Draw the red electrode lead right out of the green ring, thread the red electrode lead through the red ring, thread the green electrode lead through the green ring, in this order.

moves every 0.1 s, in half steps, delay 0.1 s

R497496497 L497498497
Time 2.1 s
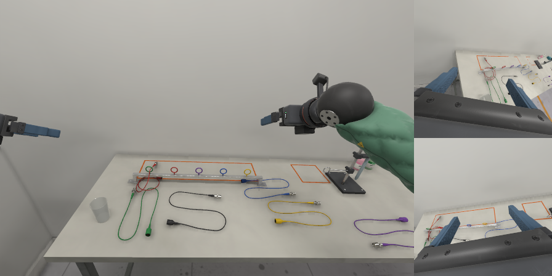C529 R561555376487555582599503514110e641577243 L392565360548556568588475459110e287632321

R497496497
R496498499
R492504504499500502500
R486508507497500503500
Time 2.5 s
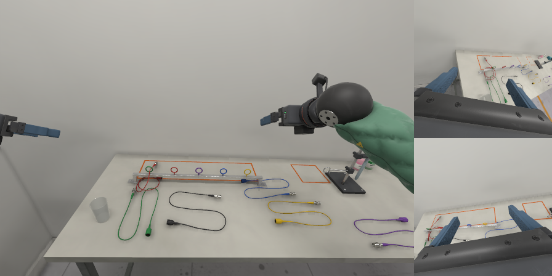C529 R560555376486555582599503514110e641577244 L391565360548556568588475459110e287632321

R482510509495498503500
R475514511493498505500
R470520514494498508500
R463524516492498506500
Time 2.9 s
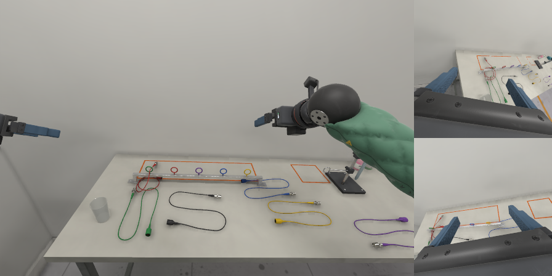C529 R556558379484558580599507515110e641579249 L391565360548556568588475459110e287632321

R458526519489498507500
R452528520488498508500e491520570
R446530520488498508500e488516571
R442532519488498505500e487514575 Le500504500
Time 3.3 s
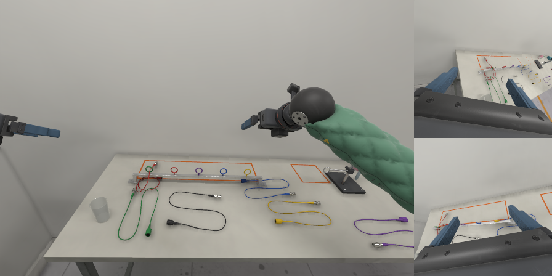C529 R547565384479563575598515516110e640582261 L391565360548556568588475459110e287632321

R435534521486496507500e483514582
R431534520486496507500e481516588
R425536518485498506500e475512592
R419538516483498504500e470508595 L500498497
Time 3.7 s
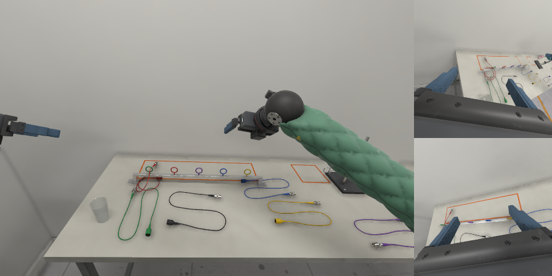C529 R530575390473571566596522516110e636585282 L391565360547556568588475459110e287632320

R419534513483496501500e468508594
R416536510483496501500e463506594
R413536508484496500500e458502593
R412534502484498497500e457500592
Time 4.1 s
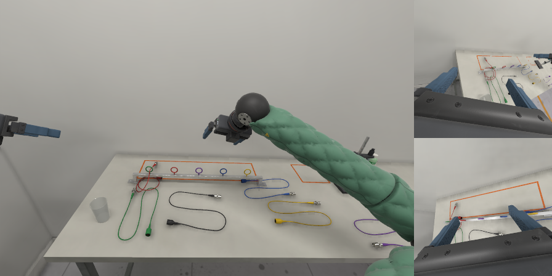C529 R514583393471577557596525515110e630586297 L392565360547556568588475459110e287632321

R410534498484498497500e451500592
R412534496485498496500e447500591
R411532494485498496500e440496590
R417530490487498494500e442490582 Le500506497
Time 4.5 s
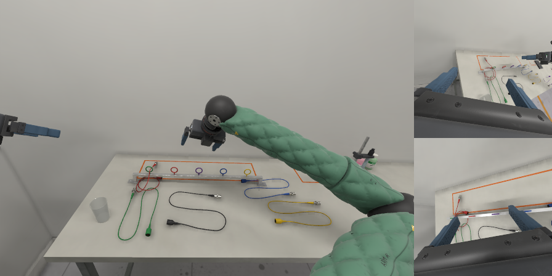C529 R495591393472584546596524513110e620585316 L391565360547556568588475459110e287631321

R419530487486498491500e440486578
R423528485488498490500e438484574
R428526484491500489500e436486569
R435526482493500489500e437488562
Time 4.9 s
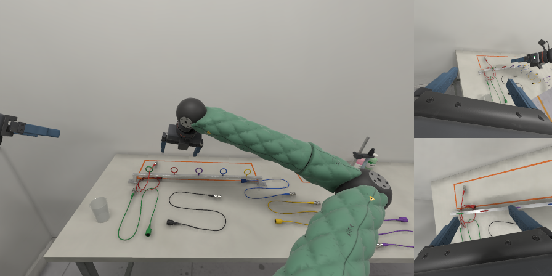C529 R477598391478590538597519512110e607581333 L391565360548556568588475459110e287631321

R437522481493500489500e441488558
R443522481493500489500e439488554
R447520482495500491500e446484546
R456520481495500491500e452486538
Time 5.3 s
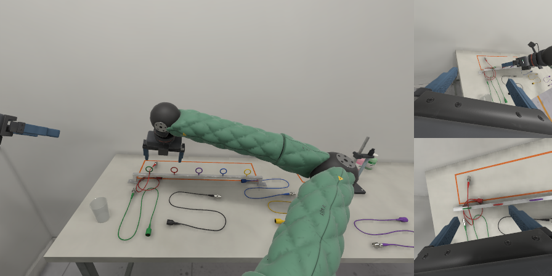C529 R464604387486593533599511511110e594577345 L391565360548556568588475459110e287631321

R460516482498500490500e451492537
R468512486498500490500e455494532
R473510485498500493500e461488525
R478510486500500494500
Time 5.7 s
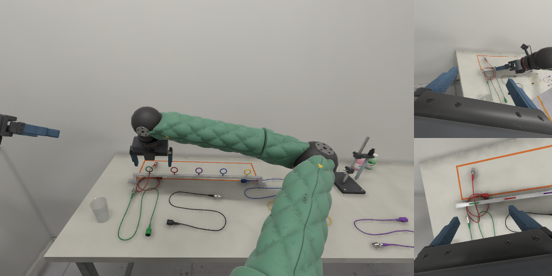C529 R455608384493595531599504511110e584574353 L391565360548556568588475459110e287631321

R483508489500500494500
R486506491498500496500
R492502494500500497500
R497500495
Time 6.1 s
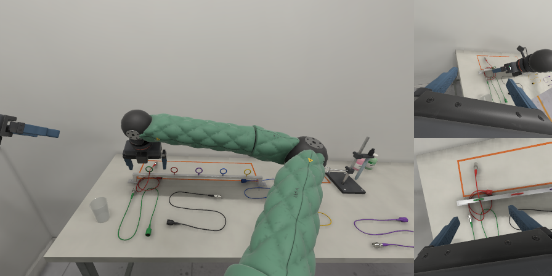C529 R451610382496595530599500511110e578572357 L391565360548556568588475459110e287631321

hold
hold
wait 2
R501496498
R503494497
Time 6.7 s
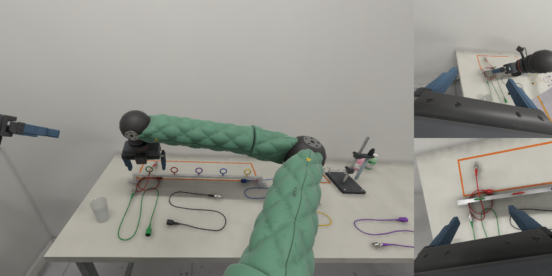C529 R451610382497595530599500511110e577572357 L391565360548556568588475459110e287631321

hold
hold
R501498498500500500460
R502506501500500500460
R500516506500500500460e499508502
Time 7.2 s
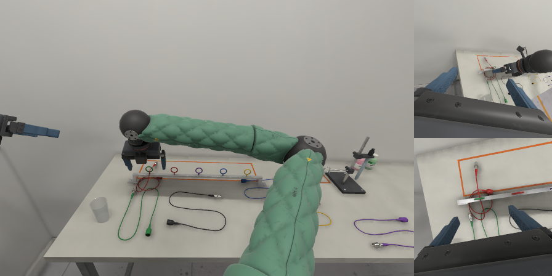C529 R451610382497595530599500511110e577572357 L391565360548555568588475459110e287631321

R502528510500500500460
R501536514500502500460
R501538517500502500460
R501538514
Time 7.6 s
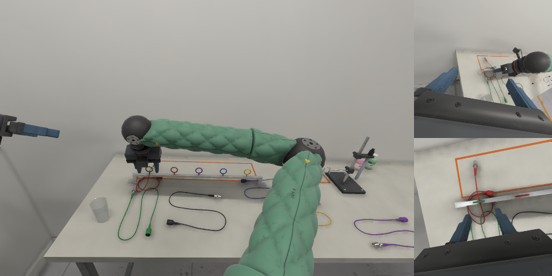C529 R451616384497595530599500510043e577574358 L391565360548556568588475459110e287631321

R501530511
R502520507
R502508504
hold
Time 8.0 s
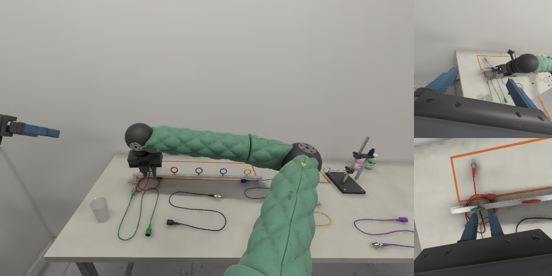C529 R451624387497595530600500510024e577579358 L391565360548556568588475459110e287631321

hold
R503498497502500501476
hold
hold
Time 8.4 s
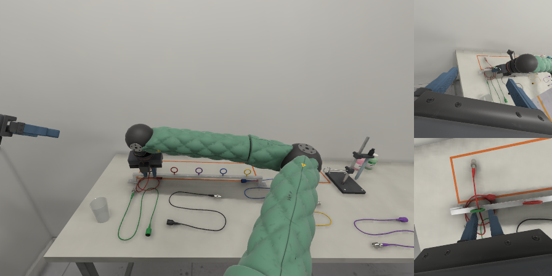C529 R451624388497595530600500510024e577579358 L391565360548555568588475459110e287631321

hold
hold
hold
hold
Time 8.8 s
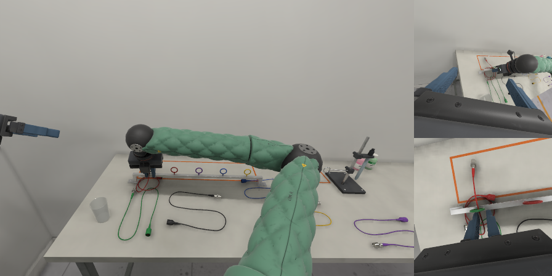C529 R451624388497595530600500510005e577579358 L391565360548556568588475459110e287631321

hold
hold
hold
R509496486500496500509
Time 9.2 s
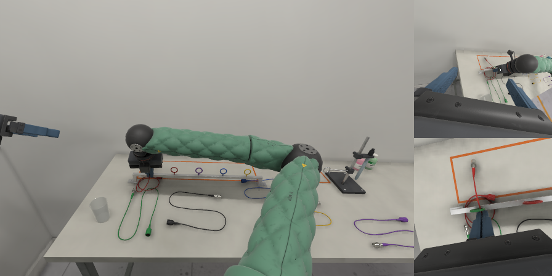C529 R451624388497595530600500510001e577579358 L391565360548556568588475459110e287631321

R518496473500490500500
R530496458500486500500
R541498445500482500500
R545498441500480503500e555504460
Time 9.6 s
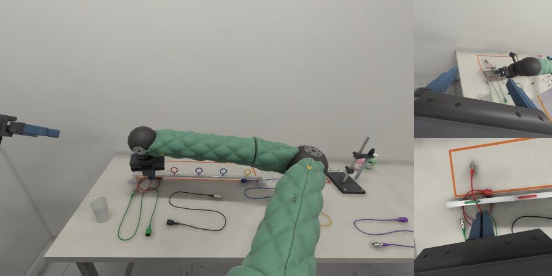C529 R455624381495595530598500518002e585580353 L391565360548555568588475459110e287631321

R543498439499480502500
R537496447500482500500
R532498456500486500500
R524496465500490500500
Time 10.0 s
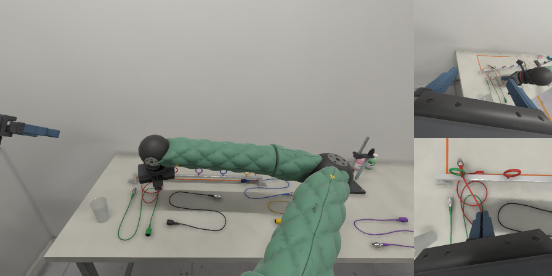C529 R463624370490595530595500531002e593579346 L391565360548555568588475459110e287631321

R516494474
R514494478500498500500
R514494478500498500500
R515494476
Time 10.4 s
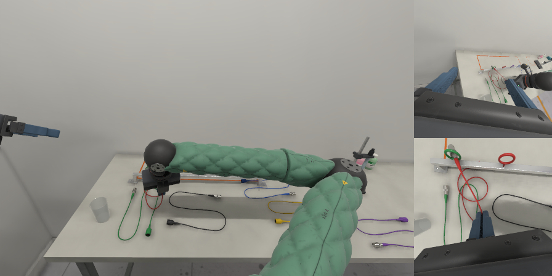C529 R467623364488595529593501536002e598580342 L391565360548556568588475459110e287631321

R514492478498502499500
R509492476497508497500
R501496474496514499500
R485504472496518499500e474496525
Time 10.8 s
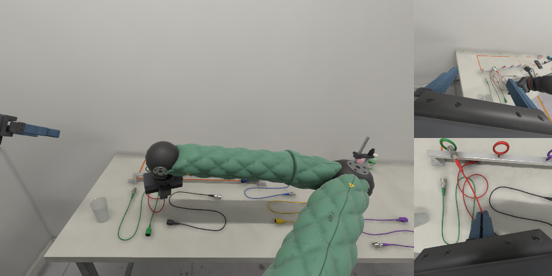C529 R470622359490595529594500534002e600579340 L391565360548556568588475459110e287631321

R471512473496520499500e458496538 Le506512500
R463514472497522500500
R463516472498522499500
R465516470498522499500
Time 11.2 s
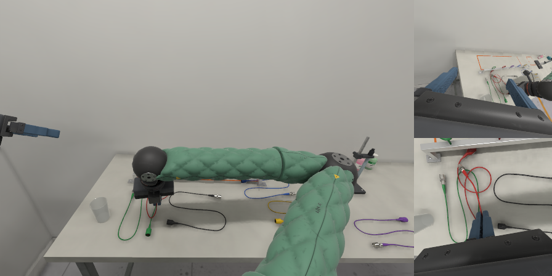C529 R463625352495596527599501516002e589578350 L391565360548556568588475459110e287632321

R468516470497522500500
R472520468496518499500
R479526466496514499500
R489526470497508500500
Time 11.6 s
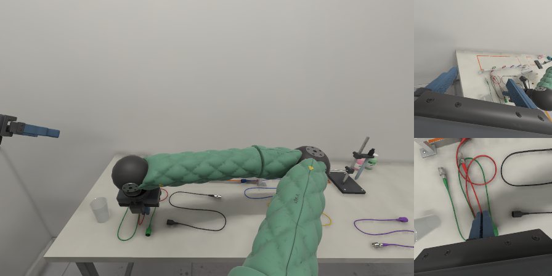C529 R457629347499597526600500503002e580579356 L391565360548556568588475459110e287632321

R498522475
R502512486499500502500
hold
hold
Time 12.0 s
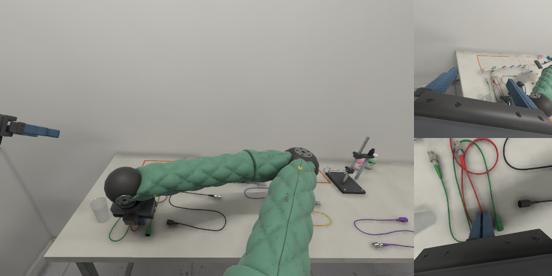C529 R455634342500597524600500499002e576583359 L391565360548556568588475459110e287632321

hold
hold
R503498497500500500540
R503498497500500500540
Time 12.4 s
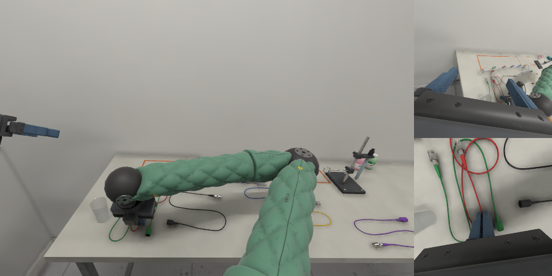C529 R455634342500597524600500499002e576583359 L391565360548556568588475459110e287632321

R501498498500500500540
R501498498500500500539
hold
hold
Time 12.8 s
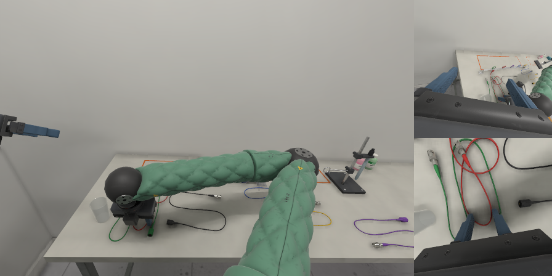C529 R455634342500597524600500499047e576583359 L391565360548556568588475459110e287632321

R501494498
R501484498e504492498
R502472501500500500480e503480497
R499454510500498500500
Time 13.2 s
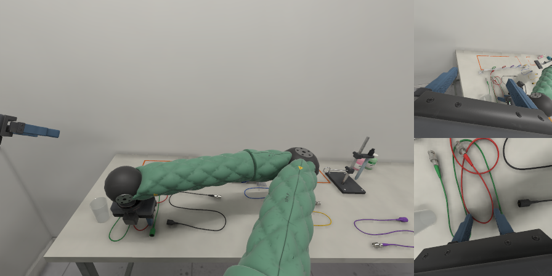C529 R455632342500597524600500499047e576580358 L391565360548556568588475459110e287632321

R498446524
R495466556503494500500
R494500579504490501500
R495516584504492501500e514518493
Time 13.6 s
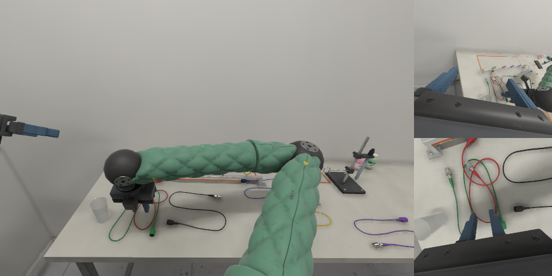C529 R454625351500597525600500503027e578578357 L391565360548555568588475459110e287632321

R497518576504492501500
R496512554504494501500
R498504530503496500500
R500500513
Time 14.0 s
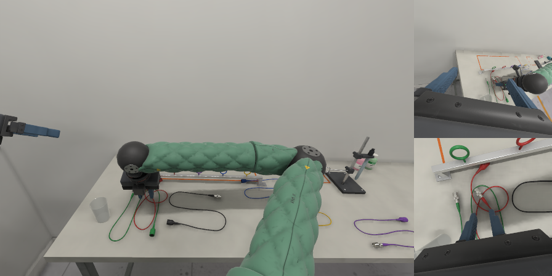C529 R453628365498596526600500508027e579580356 L391565360548556568588475459110e288632322

R500498506
hold
hold
hold
